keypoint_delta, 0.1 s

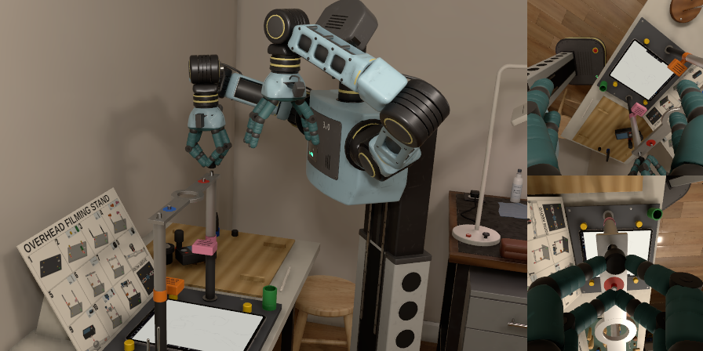R -117 427 1489, 6 100 -4, 96 -7 -28, 13, tips 18 -14 129, 19 16 130, -19 4 125, -19 -4 126. L 48 308 1264, 0 100 0, -95 0 -31, 112, tips 19 66 131, 19 -66 131, -19 -66 131, -19 66 131. Base. Camera 820, 1 29 96, 100 -4 0

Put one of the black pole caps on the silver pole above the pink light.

R500514500513500496488502503t500537475i499449443m500461459r500540457 L500500500 B500500500
